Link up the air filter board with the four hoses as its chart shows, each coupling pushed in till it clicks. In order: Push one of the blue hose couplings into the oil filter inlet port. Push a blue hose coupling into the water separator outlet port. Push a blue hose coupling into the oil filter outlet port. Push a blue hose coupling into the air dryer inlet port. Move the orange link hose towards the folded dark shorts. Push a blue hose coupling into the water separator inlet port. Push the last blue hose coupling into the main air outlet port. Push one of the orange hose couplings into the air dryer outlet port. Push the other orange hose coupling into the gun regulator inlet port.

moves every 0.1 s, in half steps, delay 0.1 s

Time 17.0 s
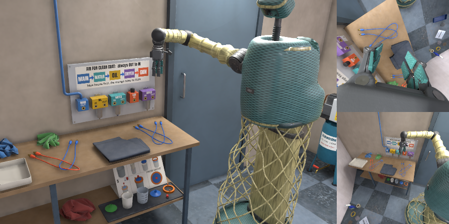C521 R487614730498600500482500402060e537574838

R448562478500484512500e485468479
R444574477502482513500e479468473
R439582481503478514500e477468469
R436590487505474515500e473466463
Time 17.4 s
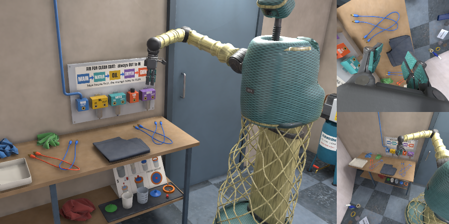C521 R476628725490600501493500400060e533566833

R434596493507470516500e473464460
R433600502508466517500e472466457
R436604508510462518500e470470454
R439604516512458519500e471466452
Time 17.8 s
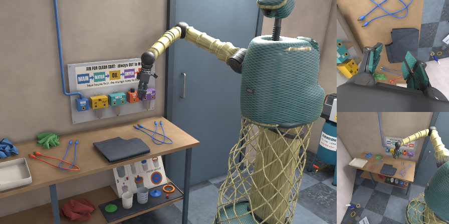C521 R461649723480598503515506401060e527558823

R443604524513452517500e469466446
R448602532514448516500e470468442
R454600537517446515500e467472438
R461594544518442513500e468474434
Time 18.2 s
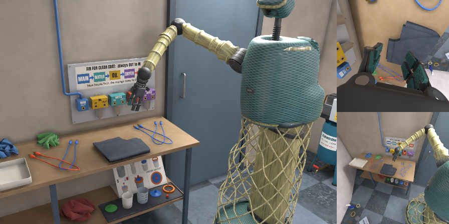C521 R448672728467594503546519413060e520550811

R467588550520438510500e469474432
R477580554520436505500e470480430
R486572557521434504500e471482428
R495564562521434501500e472484427
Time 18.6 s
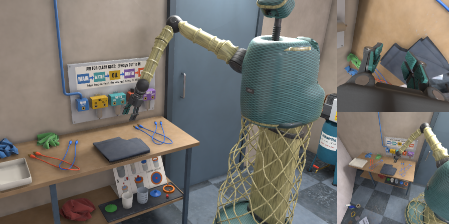C521 R440691738460592500577533445060e513545795

R502556562521436496500e472488427
R508546564520436494500e475492429
R514538565518438490500e476494427
R519528565518442485500
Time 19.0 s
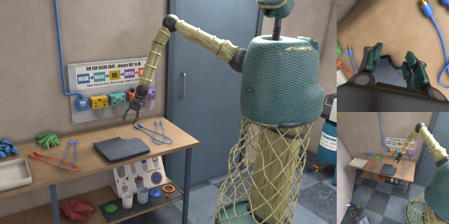C521 R440704751463593494593537494060e507543780

R523518563518444485500
R524510561517448484500e484502434
R526504561515454483500
R523498554513458482500
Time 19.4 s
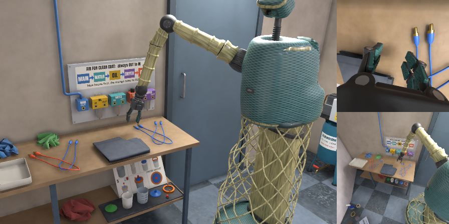C521 R444709766475597493589525538060e503543766

R524494550513462482500
R522490544512466484500e489506442
R519488538509472485500
R516488531508478486500
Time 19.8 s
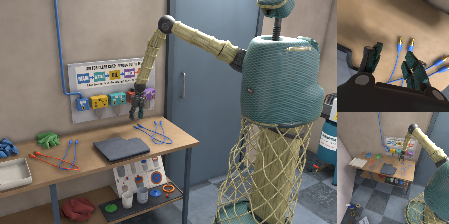C521 R448709776488599496577512562060e501544754

R513490524506482490500
R509492520505488491500
R507494511503492495500
hold
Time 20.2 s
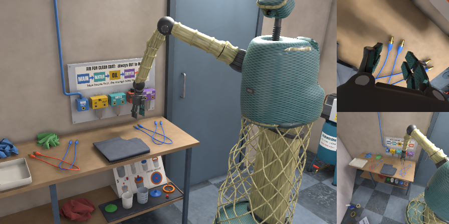C521 R451707783497600500566501575060e500545749

hold
hold
hold
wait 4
R503508495500500500470
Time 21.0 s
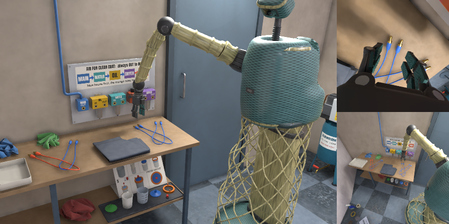C521 R452706784498600501565500576060e500545748

R502520489
R501538487502500501500
R500552481e482544487
R501558479502498501500e482548487
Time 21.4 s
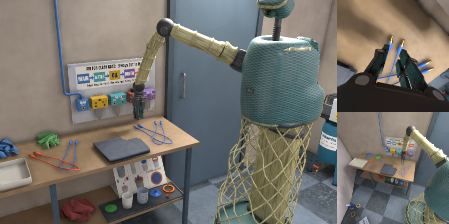C521 R452710782498600501565500576029e499548748

R501556479503498502500e484546495
R502550485e488540504
R502544492e490536505
R501538498e491534506
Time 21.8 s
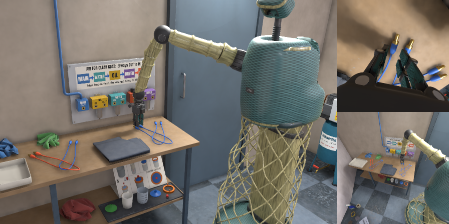C521 R452722778498600503564499576030e495558746

R501532498e494528510
R503524499e497520510
R501512498e498512508
R501506498e499506502
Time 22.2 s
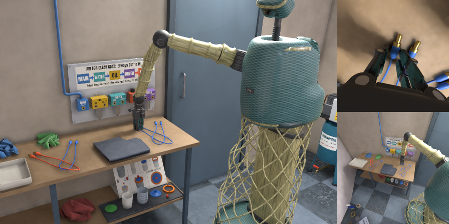C521 R452731778498600503564499576030e494564747

Re498506499
hold
hold
R503502499500500500470
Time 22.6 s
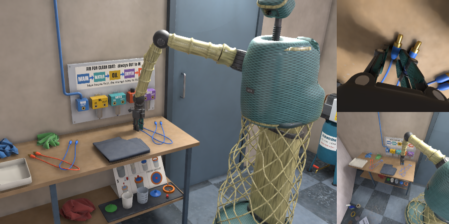C521 R452731777497600502564500576030e494564748

R503500499
hold
R503498499
R501490498501500498500
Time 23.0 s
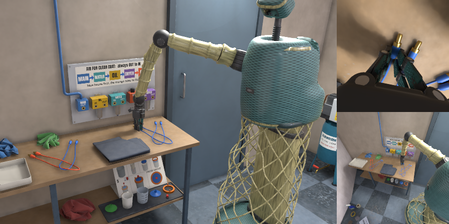C521 R452731777497600502564500576016e494564748

R501480498
R502464497
R505446496
R507426492
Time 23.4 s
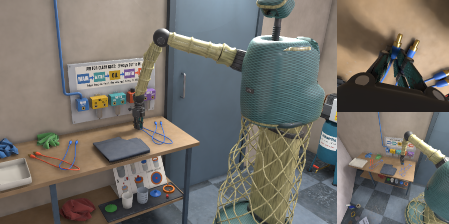C521 R452729777498600502564500576016e495561747

R510410487e524424472
R518398483e530414462
R522394479e537408459
R528392473e544408459
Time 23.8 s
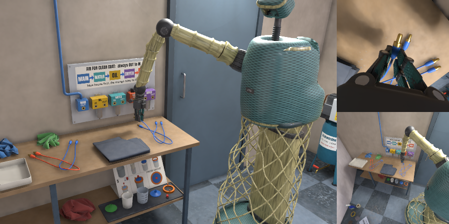C521 R454709775497600502564500576016e500544742

R534394467e549408455
R541396464e553410451
R543396460e560412448
R545398457e564416445
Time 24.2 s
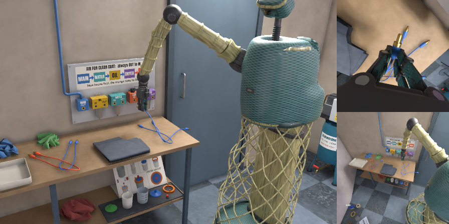C521 R462686769497600503564500577016e511524734

R544398459e569420441
R544398459e573424441
R543396460e580428441
R540394461e583432440
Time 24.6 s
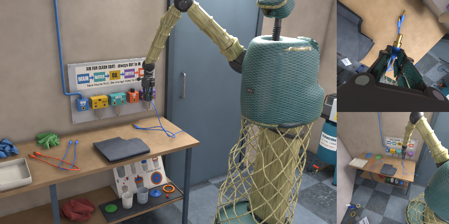C521 R472664761497600503564500576016e526505723

R539394463e587438441
R538394465e592444441
R538394465e595450441
R536394464e595454443
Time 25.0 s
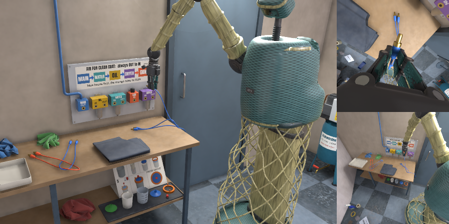C521 R480641753497600503564500577016e546491711

R535396465e595460448
R532408470e586470454
R527422474
R519446481
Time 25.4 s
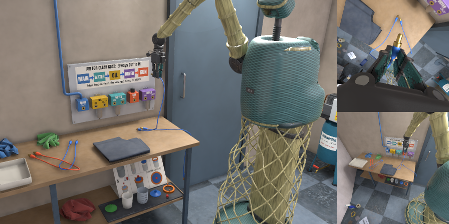C521 R488619746497600503564500576016e567482701

R510466487
hold
R499496497
R500500500
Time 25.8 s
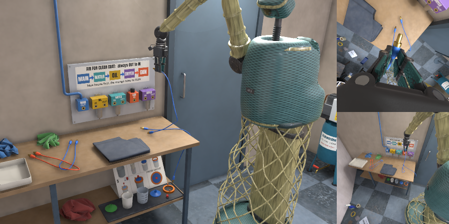C521 R491611744498600503564499576016e575480697

hold
hold
hold
hold
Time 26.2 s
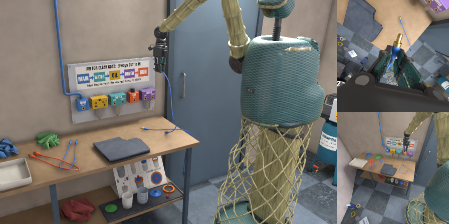C521 R491611744498600503564499576016e575480697

hold
hold
hold
hold
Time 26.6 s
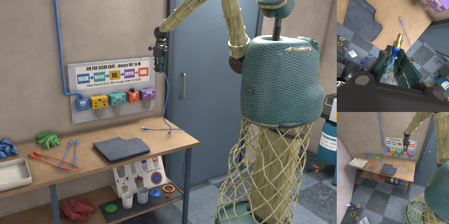C521 R491611744498600503564499576016e575480697

hold
hold
hold
hold
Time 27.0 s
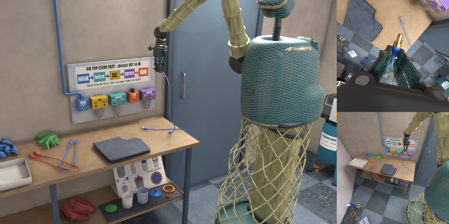C521 R491611744498600503564499576016e575480697

hold
hold
hold
hold
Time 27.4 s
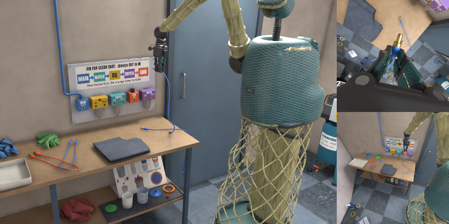C521 R491611744498600503564499576016e575480697

hold
hold
hold
hold
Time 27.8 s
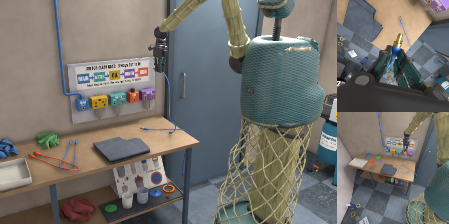C521 R491611744498600503564499576016e575480697

hold
hold
hold
hold
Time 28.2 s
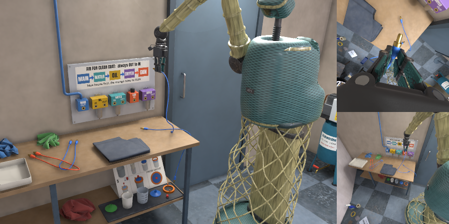C521 R491611744498600503564499576016e575480697

hold
hold
hold
hold
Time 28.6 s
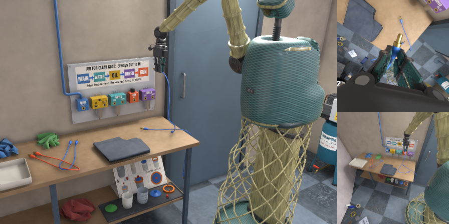C521 R491611744498600503564499576016e575480697

hold
hold
hold
hold
